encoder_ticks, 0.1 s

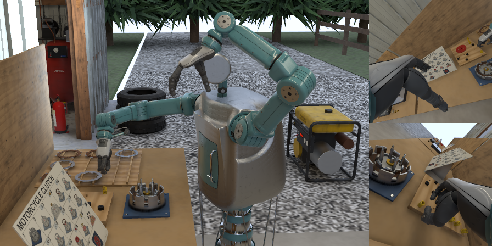R joints 85 37 -75 93 91 -56 -15, 544 -77 96, 1 9 -100, 41 91 9, 11, tips 18 28 106, 18 65 108, 7 43 74. L joints 22 130 42 101 -52 93 -145, 325 306 496, 0 0 -100, -100 0 0, 96, tips 15 12 123, 21 -106 124, 4 -106 125. Torso joints 274. Base. Camera 777 1563 776, -31 -91 -28, -95 33 0
3011,2474,1190,3104,3080,1416,1880,11,18,28,106,18,65,108,7,43,74,2298,3525,2527,3196,1452,3110,394,96,15,12,123,21,-106,124,4,-106,125,274,0,0,2048

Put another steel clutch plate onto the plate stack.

3004,2505,1190,3034,3132,1416,1777,12,18,28,107,18,65,108,7,43,74,2298,3527,2527,3194,1452,3111,393,96,15,12,123,21,-106,124,4,-106,125,273,0,0,2048
